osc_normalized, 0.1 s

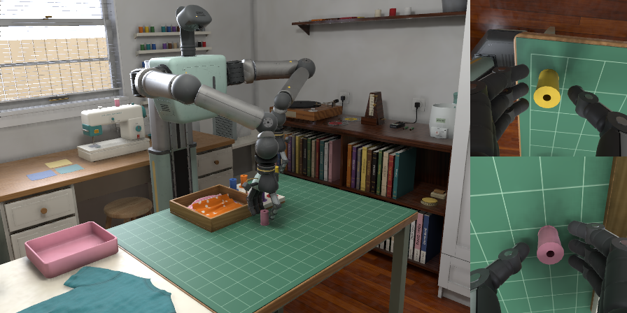R 619 -153 43, -6 0 -100, -100 3 6, 46, tips 0 -32 144, 23 31 146, 0 31 147, -23 31 147. L 311 264 43, -4 -1 -100, 100 -2 -4, 46, tips 0 32 145, 23 -31 146, 0 -31 147, -23 -31 146. Base. Camera 1536 -1150 624, -70 66 -27, 69 72 -4

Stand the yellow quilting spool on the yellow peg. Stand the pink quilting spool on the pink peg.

[0.000, 0.000, 0.000, 0.000, 0.000, 0.000, 0.34, 0.000, 0.018, -0.001, 0.000, -0.016, 0.000, 0.000, -0.029, -0.002, 0.000, -0.021, 0.001, 0.000, 0.000, 0.000, 0.000, 0.000, 0.000, 0.33, 0.000, -0.016, -0.001, 0.000, 0.018, 0.000, 0.000, 0.017, 0.000, 0.000, 0.019, 0.000, 0.000, 0.000, 0.000]
